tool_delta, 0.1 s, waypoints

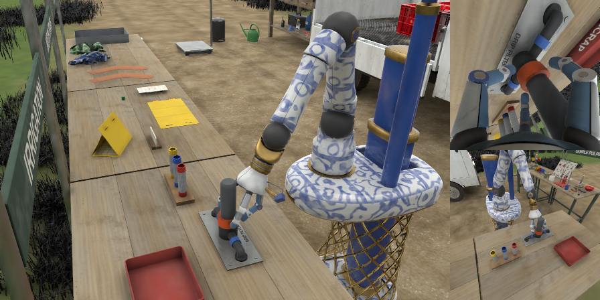R 31 677 906, -42 89 -17, -83 -45 -32, 72, tips 0 -27 146, 46 26 147, -46 26 147. Base. Camera 743, 0 46 89, 100 0 0

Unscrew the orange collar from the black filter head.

R509503502499479539499t500500500i500500500m500500500 B500501500
